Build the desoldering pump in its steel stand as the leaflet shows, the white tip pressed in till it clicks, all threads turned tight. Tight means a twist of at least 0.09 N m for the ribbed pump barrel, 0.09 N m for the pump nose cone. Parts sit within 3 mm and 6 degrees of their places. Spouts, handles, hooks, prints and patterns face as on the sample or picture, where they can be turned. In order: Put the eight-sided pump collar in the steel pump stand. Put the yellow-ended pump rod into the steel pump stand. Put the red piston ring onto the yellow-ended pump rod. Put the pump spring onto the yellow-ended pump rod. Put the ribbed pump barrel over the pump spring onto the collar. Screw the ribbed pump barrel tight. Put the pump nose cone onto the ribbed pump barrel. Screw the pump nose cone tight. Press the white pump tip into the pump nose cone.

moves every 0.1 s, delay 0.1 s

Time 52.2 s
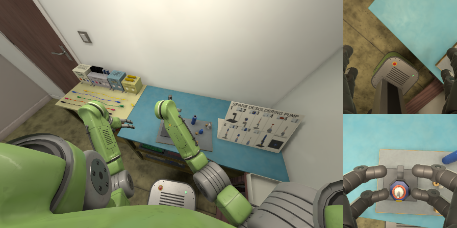C555 R498644355506584554599500489030t518477631i518523631m482523631r482477631e534615260 L424653330505598517588487546126t518574647i518426647m482426647r482574647e451622255

R499505499t500504500i500495500m500495500r500505500
R499504499t500503500i500495500m500495500r500505500
Rt500503500m500496500r500504500
R501501499t500503500
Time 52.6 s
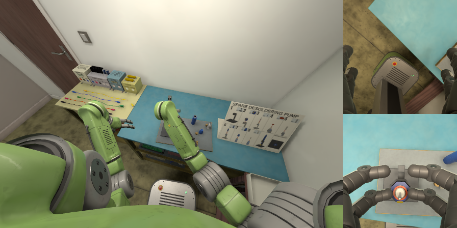C555 R497646355506584554599500489020t518481631i518517631m482517631r482482631e534615260 L424653330505598517588487546126t518574647i518426647m482426647r482574647e451623255

Rt500499500
R501501499t500501498i500496498m500495498r500505498
R501501499t500502500i500499500m500499500r500501500
R501503499t500503499i500497499m500496498r500504498
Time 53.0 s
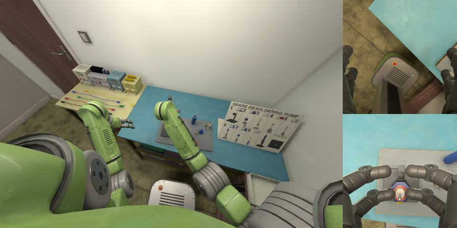C555 R497647356506584554599500489016t518483630i518514630m482514630r482486630e534615260 L424653330505598517588487546126t518574647i518426647m482426647r482574647e451623255

R501505499t500501501i500501501m500502501r500498501
R501507499
R501509498
R501511498m500502501
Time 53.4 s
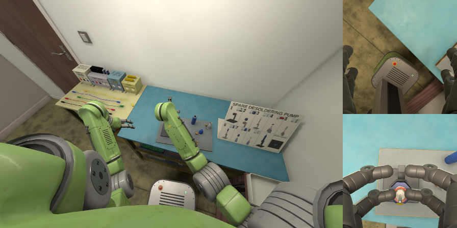C555 R497648356506584554599500489014t518485631i518514630m482514630r482486629e534616260 L424653330505598517588487546126t518574647i518426647m482426647r482574647e451623255

R501513499r500497502
R501516499m500502502
R502518499m500502503
R502521498m500502504r500496504
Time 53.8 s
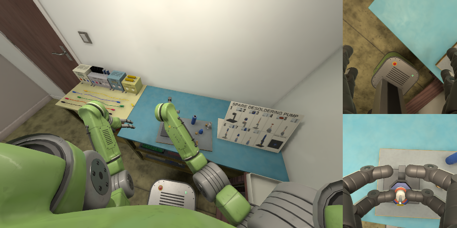C555 R497649357506583555599501489014t518485631i518514630m482514628r482486628e534617261 L424653330505598517588487546126t518574647i518426647m482426647r482574647e451623256

R502522498m500503505r500496505
R502522498m500503506r500496506
Rm500503507r500495507
Rm500503508r500495508
Rm500504508
R502521498m500504508r500494508
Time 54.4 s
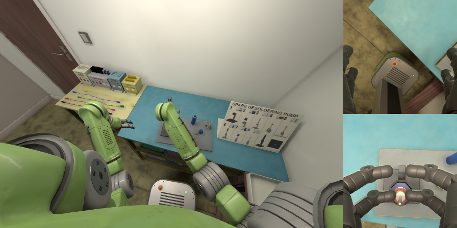C555 R497649357505584555599501489014t518485631i518515630m482514627r482486628e534617261 L423653330505598518588487546126t518574647i518426647m482426647r482574647e451623256

R502515498m500504508r500493508
R501509498m500505508r500493508
R501502498m500506508
R501495498t500497500i500504500m500510506r500488506
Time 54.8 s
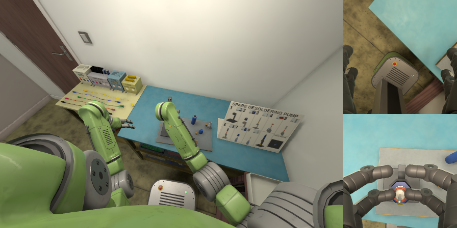C555 R497648356506584554599501489014t518485631i518515630m482513631r482486631e534616261 L424653330505598517588487546126t518574647i518426647m482426647r482574647e451623256

R501491499t500493500i500508500m500516504r500483504
R501489499t500493500i500508500m500515501r500493498
R501492498m500503496r500500495
R501497498m500497495r500504495
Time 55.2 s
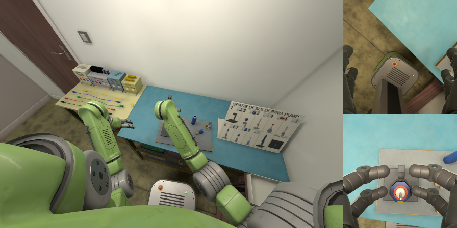C555 R498645355506584554599500489026t518479631i518520631m482527636r482472636e534615260 L424653330505598517588487546126t518574647i518426647m482426647r482574647e451622255

Rm500495495r500503497
hold
Rm500498499
R501499499t500498500i500502500m500501500r500498500
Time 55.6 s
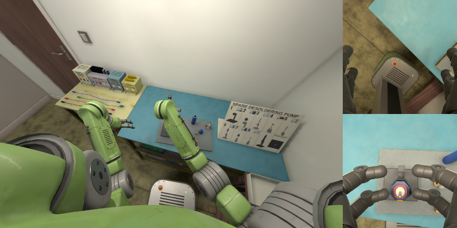C555 R497644355506584554599500489030t518477631i518523631m482524631r482477631e534615260 L424653330505598517588487546126t518574647i518426647m482426647r482574647e451622255

R501493499
R501486499
R501478499
R501473499500501500500
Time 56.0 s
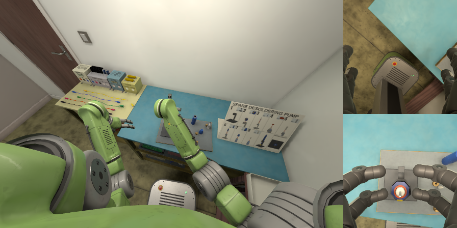C555 R498641355506584554599500489034t518475631i518525631m482524631r482475631e534614260 L424653330505598517588487546126t518574647i518426647m482426647r482574647e451622255

R503473499499503501500
R508478499498505501500
R520489500497510501500
R533501501496515502500
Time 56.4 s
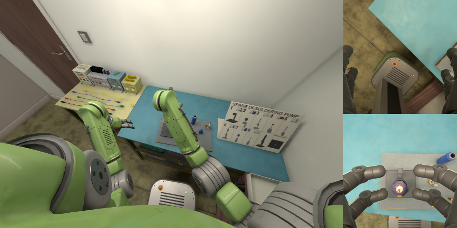C555 R499631355508585553599501485034t518475631i518525631m482525631r482475631e533609263 L424653330505598517588487546126t518574647i518426647m482426647r482574647e451623255

R542512501495520503500
R546519501495523502500
R547523501495524501500
R547525501496524501500
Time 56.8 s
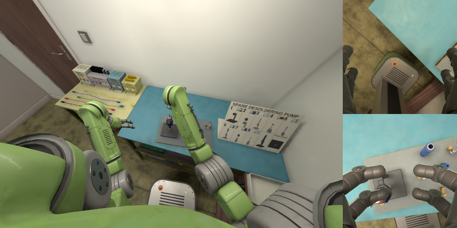C555 R516635356518588543590502457034t518475631i518525631m482525631r482475631e536608265 L424653330505598517588487546126t518574647i518426647m482426647r482574647e451623255

R546526501497524500500
R545526501498525498500
R545527501498525497500
R545528501499524497500e507505510
